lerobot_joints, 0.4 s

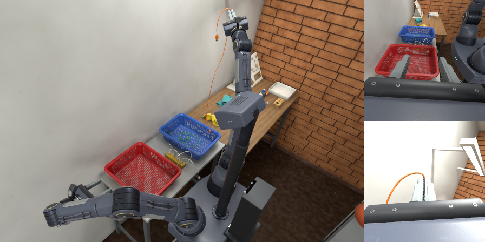R joints -89 23 -135 43 13 27 148, 375 -457 1776, 72 -59 36, -69 -61 39, 2. L joints 48 29 5 71 41 115 52, 402 383 1173, 4 -97 -26, -100 -3 -3, 60. Torso joints 573. Base. Camera -246 674 2157, 46 -60 -66, -76 -65 6
{"right_j1.pos": -89.0, "right_j2.pos": 22.9, "right_j3.pos": -135.3, "right_j4.pos": 43.2, "right_j5.pos": 13.0, "right_j6.pos": 27.3, "right_j7.pos": 148.2, "right_grip.pos": 2, "left_j1.pos": 48.3, "left_j2.pos": 29.4, "left_j3.pos": 4.9, "left_j4.pos": 71.3, "left_j5.pos": 40.6, "left_j6.pos": 115.0, "left_j7.pos": 52.3, "left_grip.pos": 55, "t1.pos": 572.8, "forward.pos": 0.0, "left.pos": 0.0, "turn_left.pos": 0.0}

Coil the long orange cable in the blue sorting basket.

{"right_j1.pos": -89.7, "right_j2.pos": 23.1, "right_j3.pos": -136.2, "right_j4.pos": 43.9, "right_j5.pos": 13.8, "right_j6.pos": 28.3, "right_j7.pos": 149.4, "right_grip.pos": 0, "left_j1.pos": 48.3, "left_j2.pos": 29.4, "left_j3.pos": 4.9, "left_j4.pos": 71.3, "left_j5.pos": 40.6, "left_j6.pos": 115.0, "left_j7.pos": 52.3, "left_grip.pos": 55, "t1.pos": 572.8, "forward.pos": -0.1, "left.pos": 0.0, "turn_left.pos": 0.0}
